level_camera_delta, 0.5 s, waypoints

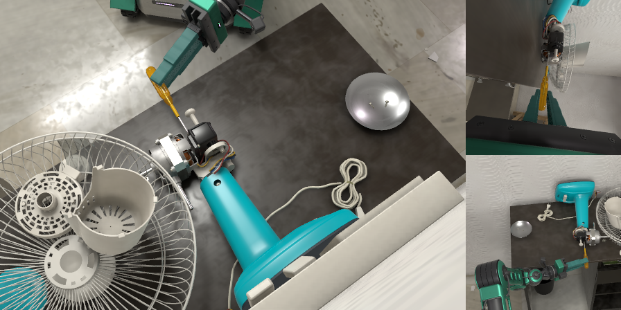R -138 870 471, -59 16 -79, -15 -98 -8, 17. Camera 901, 0 94 35, 100 0 0

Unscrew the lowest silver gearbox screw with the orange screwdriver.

R496499504508499487483
